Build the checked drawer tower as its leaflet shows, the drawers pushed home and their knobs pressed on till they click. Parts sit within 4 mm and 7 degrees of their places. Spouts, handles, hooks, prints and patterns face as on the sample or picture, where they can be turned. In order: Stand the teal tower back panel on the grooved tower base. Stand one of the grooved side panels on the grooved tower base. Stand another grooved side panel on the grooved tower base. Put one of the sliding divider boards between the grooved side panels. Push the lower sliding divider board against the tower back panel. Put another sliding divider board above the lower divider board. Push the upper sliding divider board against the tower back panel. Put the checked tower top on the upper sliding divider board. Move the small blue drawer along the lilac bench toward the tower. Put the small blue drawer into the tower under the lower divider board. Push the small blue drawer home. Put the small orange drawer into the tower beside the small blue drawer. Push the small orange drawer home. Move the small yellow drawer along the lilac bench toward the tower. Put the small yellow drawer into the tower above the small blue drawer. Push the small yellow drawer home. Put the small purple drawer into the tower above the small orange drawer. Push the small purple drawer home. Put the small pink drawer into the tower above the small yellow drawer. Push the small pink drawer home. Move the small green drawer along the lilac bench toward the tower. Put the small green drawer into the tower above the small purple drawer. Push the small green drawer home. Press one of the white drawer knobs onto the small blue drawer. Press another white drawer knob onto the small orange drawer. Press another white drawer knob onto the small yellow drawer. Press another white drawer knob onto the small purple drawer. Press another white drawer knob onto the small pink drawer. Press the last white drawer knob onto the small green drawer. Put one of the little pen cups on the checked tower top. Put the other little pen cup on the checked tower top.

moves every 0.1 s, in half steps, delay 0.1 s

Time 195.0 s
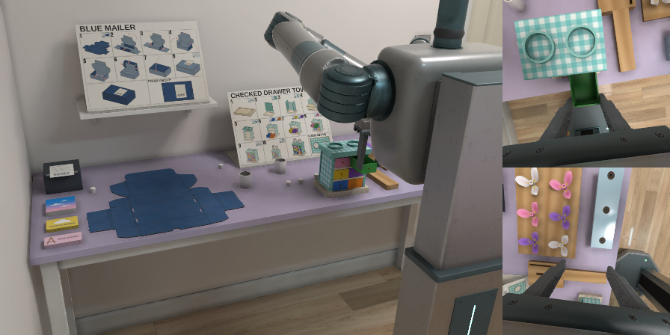C522 R646633684500600500530500405091e721580649 L597653626497599510595500532056e525546624

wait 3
L502500498
hold
hold
L499498496
hold
hold
L495498507
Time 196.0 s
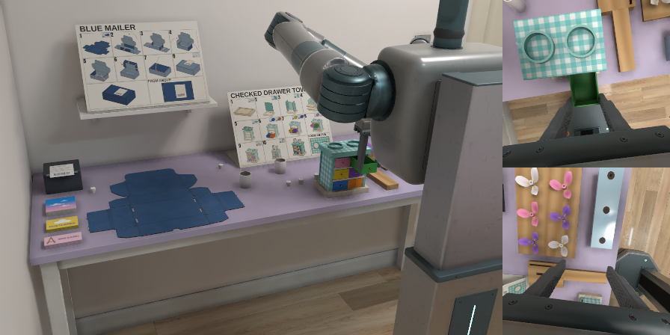C522 R646633684500600500530500405091e721580649 L598653626497599510595500532056e525546625

L490498521
L484498538
L480500550
L482500547
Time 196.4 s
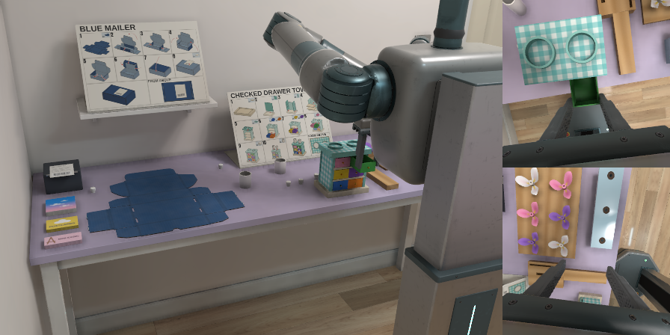C522 R646633684500600500530500405091e721580649 L596653629497599510595500532056e524546624

L486500536
L492498520
L495498507500500500507
hold
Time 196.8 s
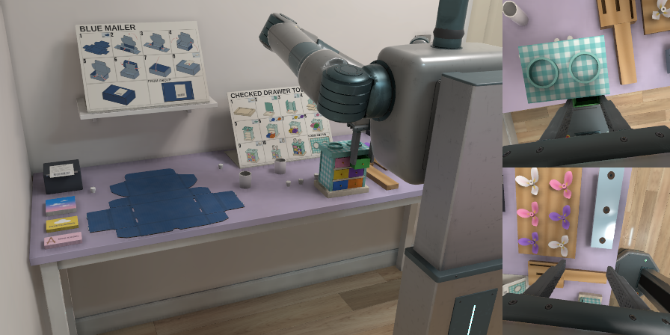C522 R646633684500600500530500405091e721580649 L594653637497599510595500532056e521547624

L499498496
L503498487e504496501
L507498476502500502500e513494503
L507502470511500504500e524490505
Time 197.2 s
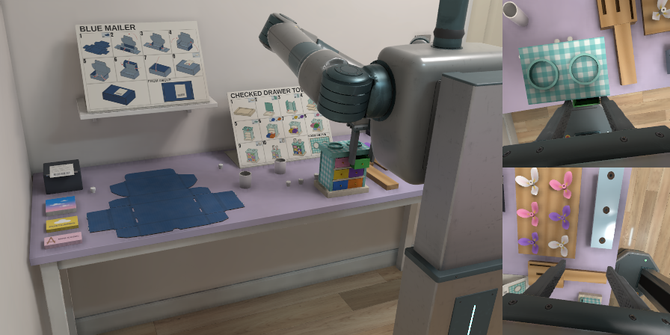C522 R646633684500600500530500405091e722580649 L594653636497600509595500532063e522546624

L506508472522500507500
L503512479533502511500
L505512485540502514500
L504512489538502512500
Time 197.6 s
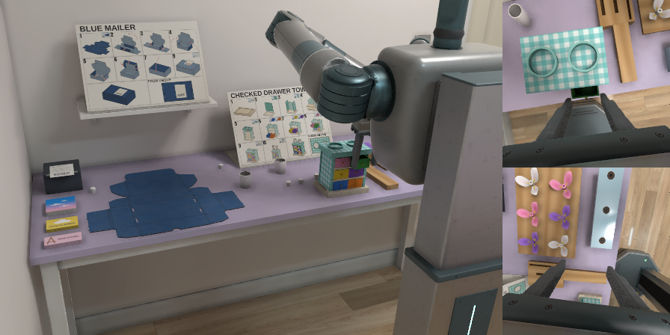C522 R646633684500600500530500405091e722580649 L595654632493598520595500532063e527545625

L502508491531502509500
L501504494520502506500
hold
hold
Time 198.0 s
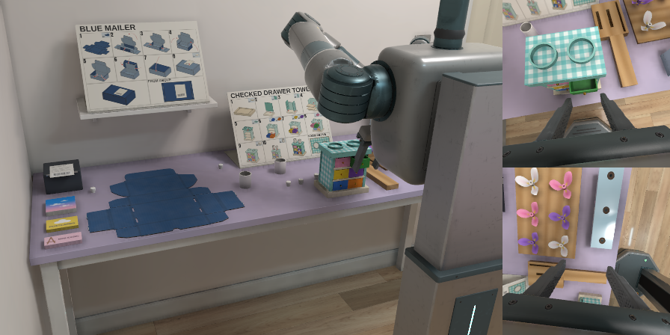C522 R646633684500600500530500405091e721580649 L596656631487591540595500531063e539547627

L498498498500500500467
hold
hold
hold
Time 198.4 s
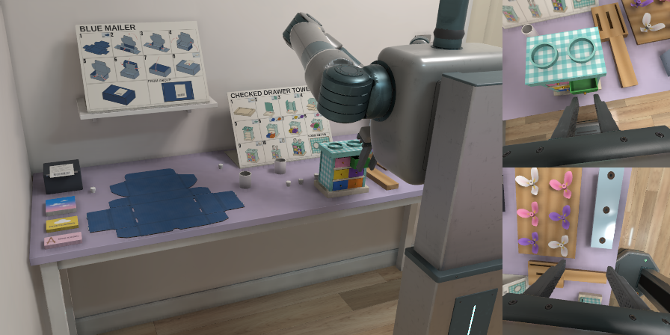C522 R646633684500600500530500405091e721580649 L596656631487591540595500530030e539547627

hold
L496498509
L491498523
L486498536
L484500538
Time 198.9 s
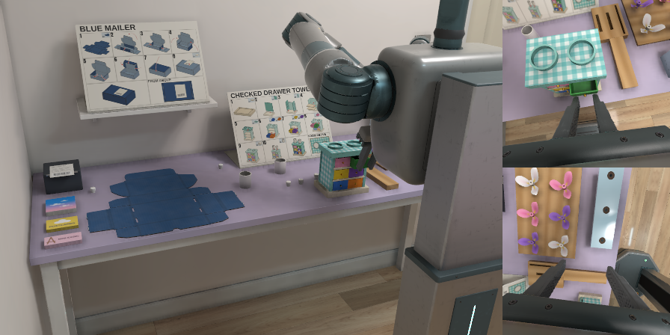C522 R646633684500600500530500405091e721580649 L595656634487591540595500531030e537547627

L487498532
L491498523
hold
hold
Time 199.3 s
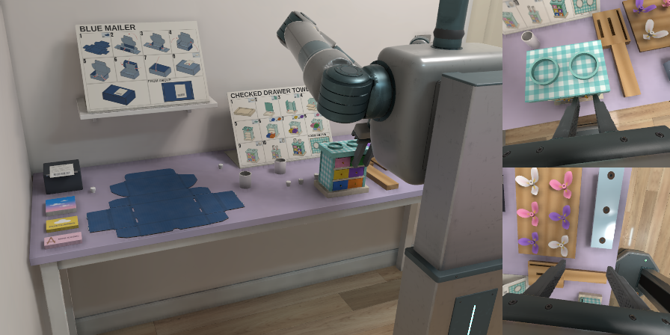C522 R646633684500600500530500405091e721580649 L593656639487591540595500530030e534546626

hold
R490498490498492502460 L501496487
R478498483497484503460 L504494472500498500500
R453498465493470504460 L501496449497494495500e500502500
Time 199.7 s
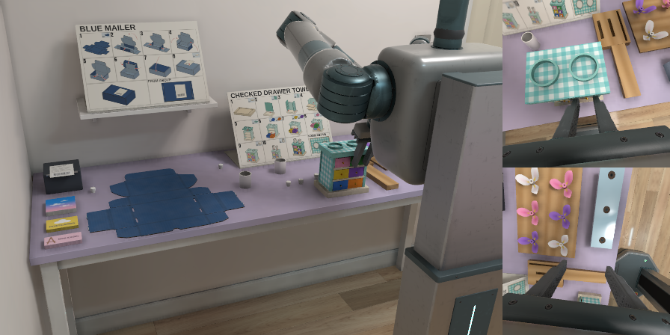C522 R645634683500600499532500405070e721580649 L593656639487591540595500531030e534546626

R433498449489456505460 L492502428490490490493
R411500434485440507468 L476512405481484482500
R397500425484428510500 L461522392476478475500
R389502418482422510500 L451528394471472470500
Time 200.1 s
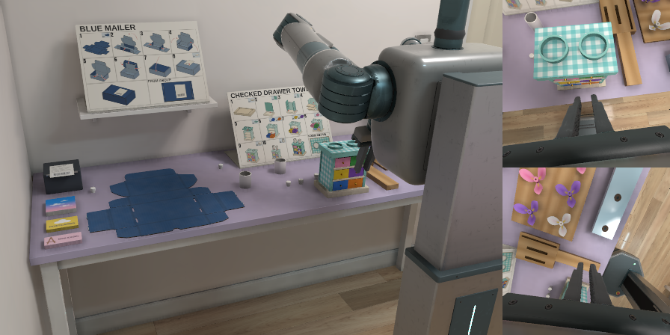C522 R633634675497600492558495418014e715582652 L592657626491594533593496537023e531548626

R387502417482420510500e408498539 L444530408468470468500
R391502416480420511500e402488539 L437530440468470468500e342544443
R393500418480422511500 L430530473468470468500e335532424
R395500417480422511500 L423530513468470468500e343516412
